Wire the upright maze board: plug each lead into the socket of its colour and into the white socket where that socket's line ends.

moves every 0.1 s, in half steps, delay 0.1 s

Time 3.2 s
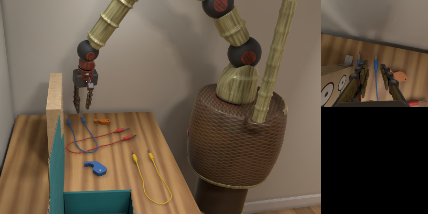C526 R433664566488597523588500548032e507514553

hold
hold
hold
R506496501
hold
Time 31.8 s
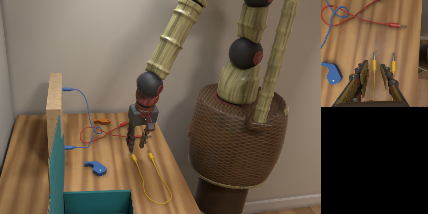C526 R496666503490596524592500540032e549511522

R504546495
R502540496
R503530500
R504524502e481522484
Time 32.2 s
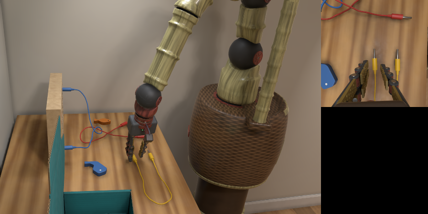C526 R496676502491597524593500537032e545517518

R501516502e483516487
R500510500500502500500e488512491
Re495510494
hold
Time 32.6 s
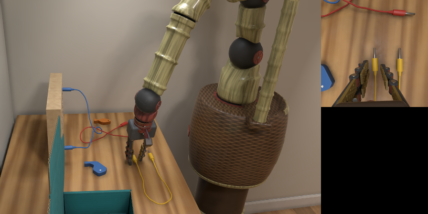C526 R496679501490597524593500537032e543520516

hold
hold
R505502504500500500468
hold
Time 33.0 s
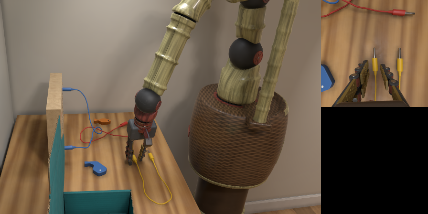C526 R496679501490597524593500537032e543520517

R505502504
hold
hold
hold
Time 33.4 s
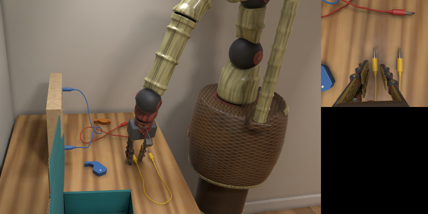C526 R496679501490597523593501536027e543520517

R506502505
hold
hold
hold
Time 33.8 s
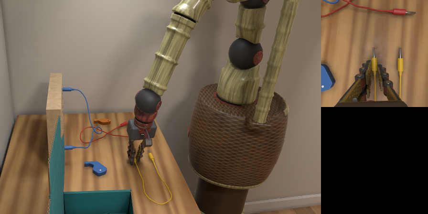C526 R496679501490597524593501536014e543520517

R506490505
R505470504
R501450502494492499500
R500442500486482498500
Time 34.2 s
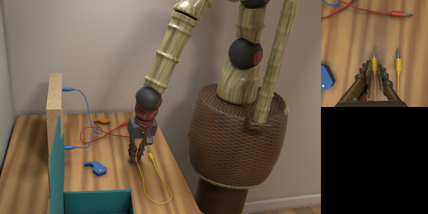C526 R496676502490597524593500537014e544519517

R501444502476474495500
R500446500470474497500
R496446501467476499500
R494448502468478501500
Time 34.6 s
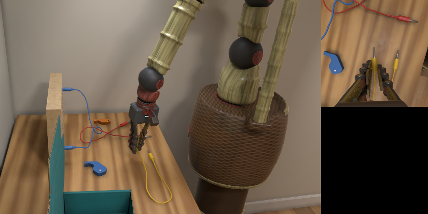C526 R496665501490599505586506551014e548508526

R490452503468478501500
R485454503470478502500
R481456504470478502500
R474460505469478505500
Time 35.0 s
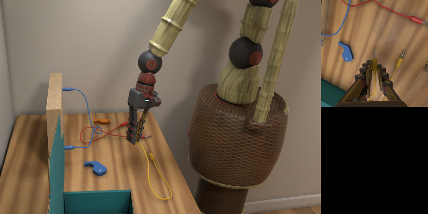C526 R493657502490598482577519561014e553501537

R466468508466476508500
R457474509464476509500
R453478510463478510500
R452480508464478512500
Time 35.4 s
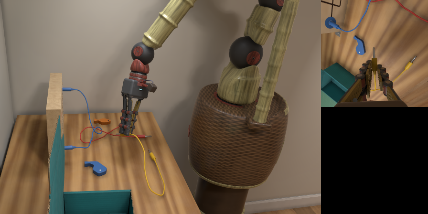C526 R486651503490590458566537565014e558506546

R453482510465478513500
R454482511469476518500
R455484513473474520500
R455484513485472523500
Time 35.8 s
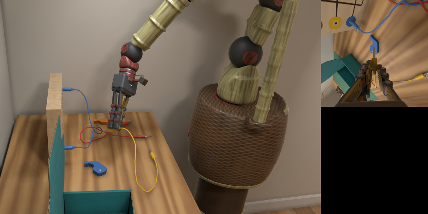C526 R476648504491577437551558564014e553515552

R452484513496472525500
R452482513503472528500
R454484511505472526500
R453488507505474526500
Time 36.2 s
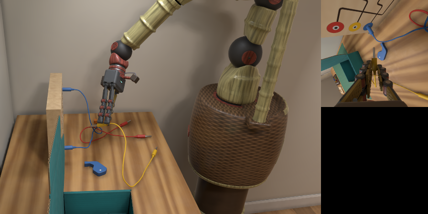C526 R466645506492573432527567569014e547521554

R453494500505474526500
R456504490504472529500
R461512481503472528500
R468518474499476526500
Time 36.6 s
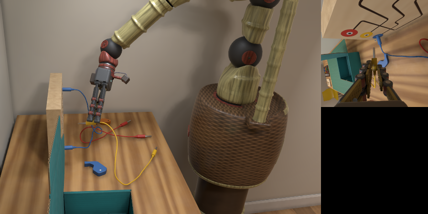C526 R456645505491573433499568574014e542524554

R473522470497478522500
R480522473496486515500
R485516476
R492508486
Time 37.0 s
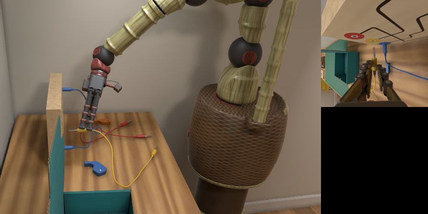C526 R450650499492571430482568571014e536531552

Re495520496
hold
hold
hold
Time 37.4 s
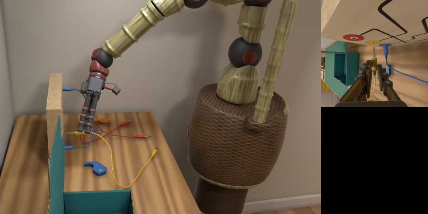C526 R449651498491571430482568571014e535533552

R498496501
R494496499498498501500
R492496499
R489498498500498503500
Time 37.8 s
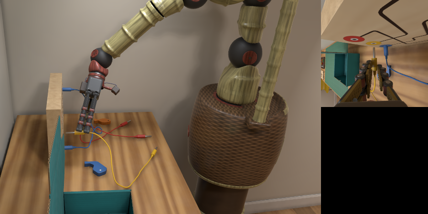C526 R448651498491571430481568571014e535533552

R487496499
R486496498
R486496498
R485496496
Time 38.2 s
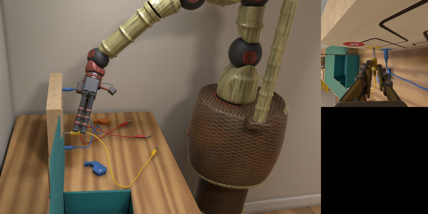C526 R445651497491571430480568571014e532535551

R482496496498502501500
R480496497
R478494497500502503500
R475494496500504503500
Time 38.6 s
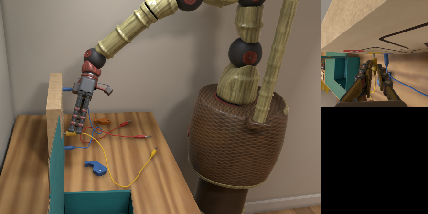C526 R442651496491570429480568570014e530536551

R472494496
R466494495
R471494494
R475494496
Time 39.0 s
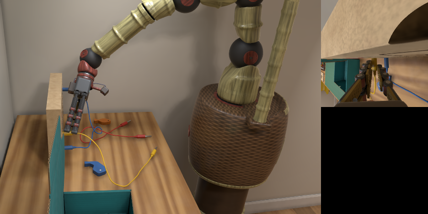C526 R439651495491570429481568570014e527538550

R475494496
R478494497500504507500
hold
Re504510499
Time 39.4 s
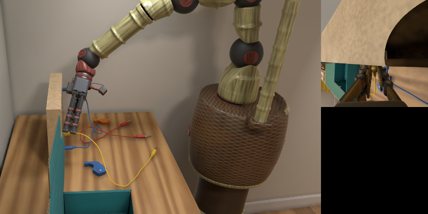C526 R438651495492570429480568570014e525539550

hold
hold
hold
R496494501501502504500
R504494502500502503500
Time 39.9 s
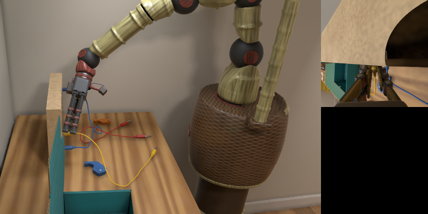C526 R438651495492570429480568570014e525539550

R507496502
hold
R507494502501500502500
hold
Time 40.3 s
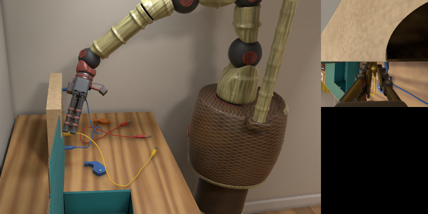C526 R438651495491570429480568570014e527538550

hold
hold
R505496504500500500514
hold
hold
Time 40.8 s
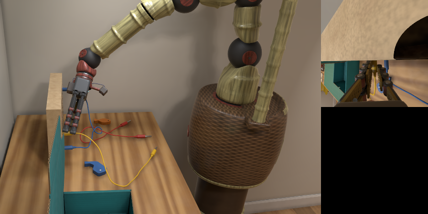C526 R438651495490571430480568571014e528538550

hold
hold
hold
hold
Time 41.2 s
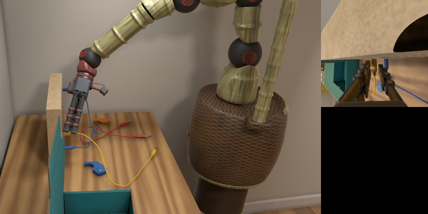C526 R438651495491571430480568571024e528538550

R503496500
R506488508
R511474525
R513460538
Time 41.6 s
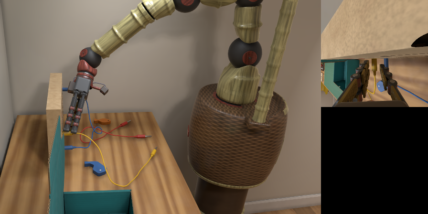C526 R438650496491571430480568571028e528537550

R516456543
R517456540499504496504
R517458537502514489500
R524462529503522483500
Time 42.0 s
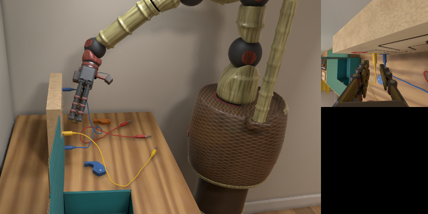C526 R441642504490571430483568571028e532532554

R539472519502528479500
R554484513499532476500e542474499
R557490510498532474500
R559494509495530474500
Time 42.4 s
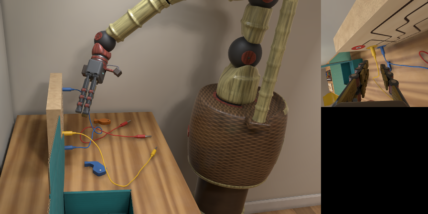C526 R449638507487573433508568573032e541524555

R556496509494528472500
R557498510493528470500
R556498509494528472500
R559500509494528472500
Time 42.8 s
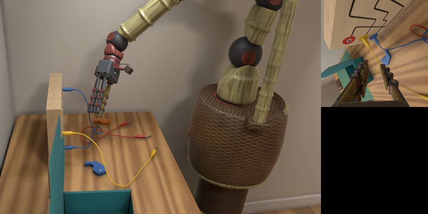C526 R460638509487573433536566566032e548519555

R559502506494530472500
R558502507500528473500
R556504506511526475500
R556506506521524475500
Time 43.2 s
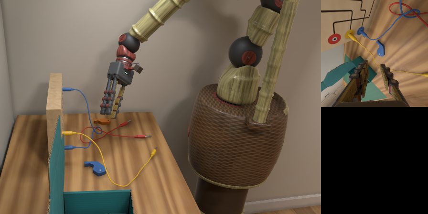C526 R472639510487575435560558555032e555515556

R556510506524524475500
R556510506525524477500
R556512506525526479500
R556512506525526479500
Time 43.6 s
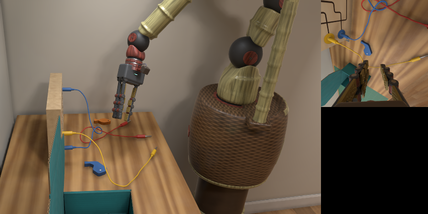C526 R483641511490586451577538551032e562507553

R558512505526528481500
R556512506526528481500
R555514504525530484500
R555518504525530484500e497482480
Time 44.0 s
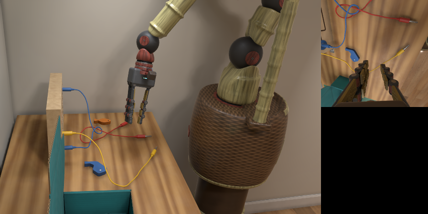C526 R494644512493595469590519540032e565500550

R555518504527530485500
R554520505528530487500
R554524505527532490500
R550528503527532493500
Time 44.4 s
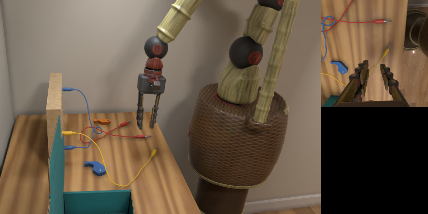C526 R504649513498599488597505522032e565496545

R548532505527532493500
R541536505528532494500
R531544505529532496500
R518544504528532497500
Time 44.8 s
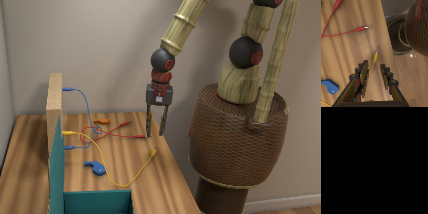C526 R513656514501600508600499501032e561497538

R510540503529532499500
R502524503523524501500
R502510503
hold
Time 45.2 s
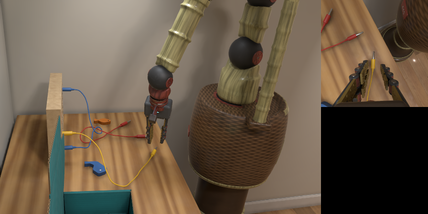C526 R514664514505596526598500482032e553505528

R505496504
hold
hold
hold
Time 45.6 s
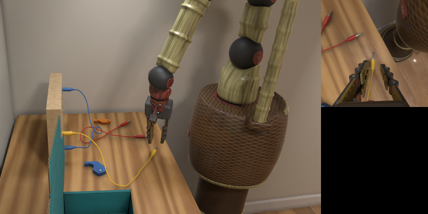C526 R514663514505597525598500482032e553505527

R502498499
hold
hold
hold
R500506500500504500500
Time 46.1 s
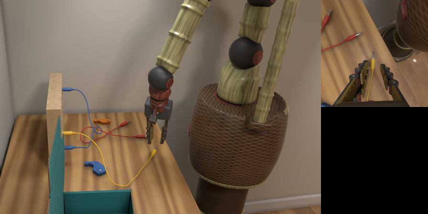C526 R514664514505597525598500482032e553506527

R497518500500506500500
R494534499500510500500
R492544499498512501500
R493546500498510501500
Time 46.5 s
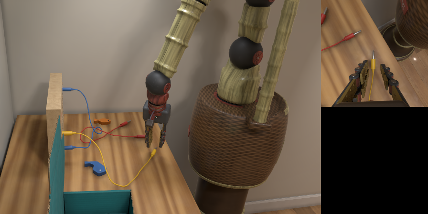C526 R513669514506596525597500477032e550508525

R496540501498506501500
R500532500
R500526500
R504518502
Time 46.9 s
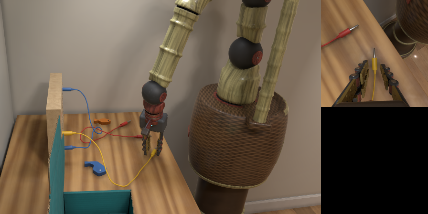C526 R512677513507597525596500473032e544515522

R502510503
R501504502500500500500
hold
hold
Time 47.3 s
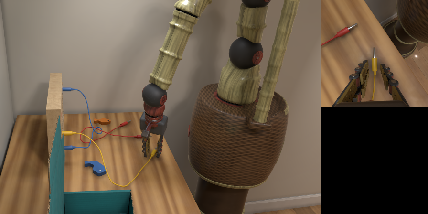C526 R512679513507597525596500473032e543517521

R503504500500500500468
hold
hold
hold
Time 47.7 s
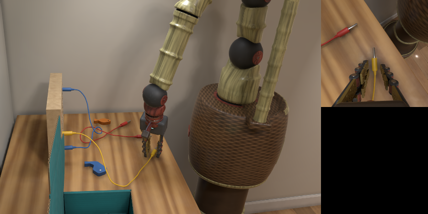C526 R512679513506597525596501473032e544517521

hold
hold
hold
hold
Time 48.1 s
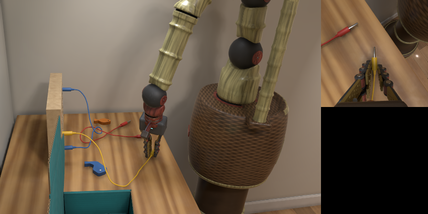C526 R512679513506597525596501473015e543517521

hold
hold
R505498504
R505478504
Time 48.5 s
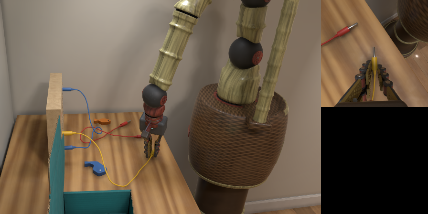C526 R512679513506597525596501473014e543517521

R505454504502498499500
R500432503504488502500
R499426506510476500500
R493422508513466501500
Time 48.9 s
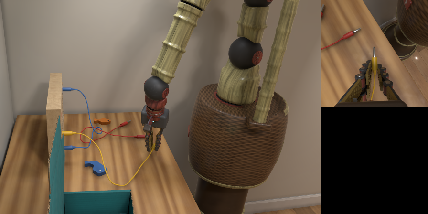C526 R512670514504596527598501478014e548512523

R487424509514462499500
R482428513516460498500
R479430518518460497500
R474432522516462495500
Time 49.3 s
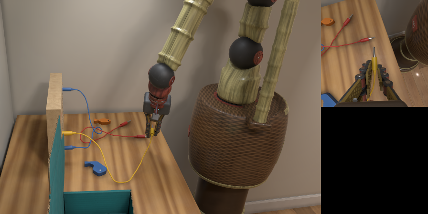C526 R509656515497593536600502505014e555504526

R471434524516462495500
R467436526518462494500
R466440528521462495500
R461440528521462495500
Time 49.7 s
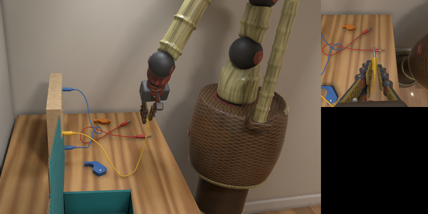C526 R502643520489589544595496531014e560499529

R460442530521464495500
R458444531521464492500
R459446532521464492500
R456448532523466491500
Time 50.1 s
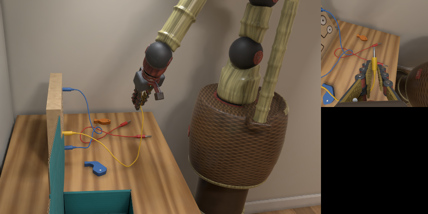C526 R494632526481583553583485553014e561495531

R454452531523466491500
R447464529525466489500
R439478525525466489500
R434492518521468485500
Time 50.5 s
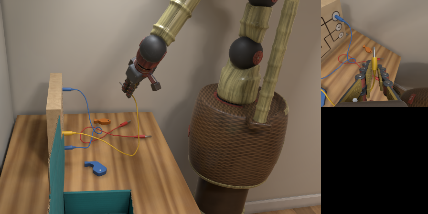C526 R483624532474576560567470568014e560494532

R428498510516470481500
R429502508512472479500
R430502506509472478500
R430502506509472478500
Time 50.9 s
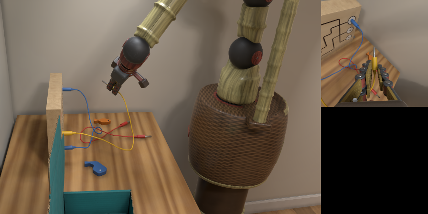C526 R468624533472573562547454575014e551497529

R430502506511470477500
R432508505511470477500
R434516504512470479500
R438526506511468482500
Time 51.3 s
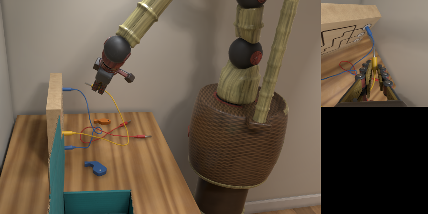C526 R454626534472573562522442579014e541501527

R444536509512466486500
R457548509513464488500
R469558508515464489500
R479564508514466492500
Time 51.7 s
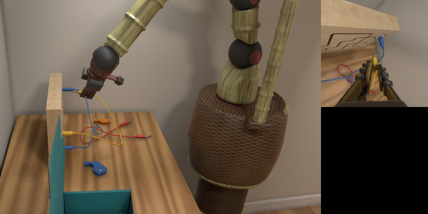C526 R443635535466571561497434575014e532507525

R488566511512470493500
R493568518508480497500
R492566523
R489564533
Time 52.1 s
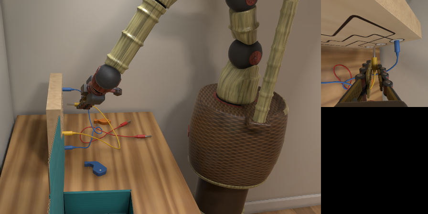C526 R439648538458568560482429568014e526516524

R488560538
R489556543
R489550545
R491538539
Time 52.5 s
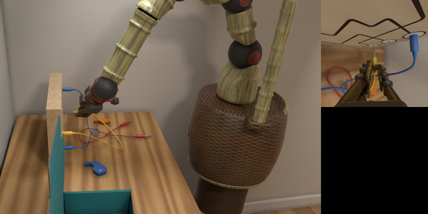C526 R436661545458568560482429568014e520524525

R494524529
R499512516
hold
hold
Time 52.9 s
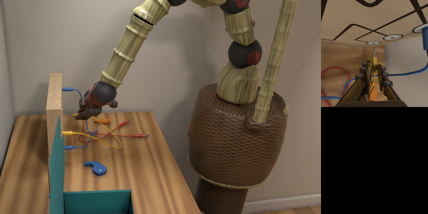C526 R435666550458568560482429568014e516529528

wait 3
R502496503
hold
hold
R502496503
hold
hold
R501496502
R498498501500500497500
